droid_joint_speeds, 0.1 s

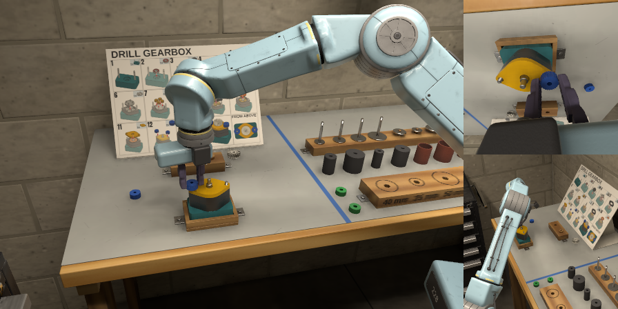R joints 26 48 35 71 -51 81 -136, 675 -92 100, 0 0 -100, 85 53 0, 24. Torso joints 472. Base. Camera 505 486 506, 15 -85 -50, -98 -18 1

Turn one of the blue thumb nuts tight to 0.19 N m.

[-0.08, -0.03, -0.15, -0.01, 0.18, -0.03, 0.83, 1.00, 0.000, 0.000, 0.000, 0.00]
